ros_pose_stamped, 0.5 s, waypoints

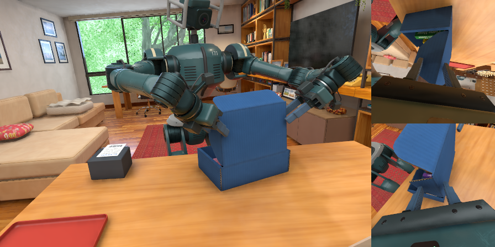R 539 -131 185, -36 67 -65, 88 48 1, 49. L 523 119 185, -28 -71 -65, 93 -37 0, 50. Base. Camera 1052 -361 377, -92 26 -29, 29 95 -7
right_pose: {position: {x: 0.5386, y: -0.1313, z: 0.1852}, orientation: {x: -0.463, y: -0.780, z: -0.217, w: 0.360}}
right_gripper: {position: 0.0494}
left_pose: {position: {x: 0.5229, y: 0.1187, z: 0.1845}, orientation: {x: 0.752, y: 0.509, z: -0.346, w: 0.238}}
left_gripper: {position: 0.0501}
base: {forward: 0.0000, left: 0.0000, turn_left: 0.000}

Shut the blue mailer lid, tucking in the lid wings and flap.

right_pose: {position: {x: 0.4975, y: -0.1225, z: 0.1490}, orientation: {x: -0.447, y: -0.799, z: -0.247, w: 0.316}}
right_gripper: {position: 0.0547}
left_pose: {position: {x: 0.4820, y: 0.1046, z: 0.1499}, orientation: {x: 0.769, y: 0.494, z: -0.305, w: 0.266}}
left_gripper: {position: 0.0551}
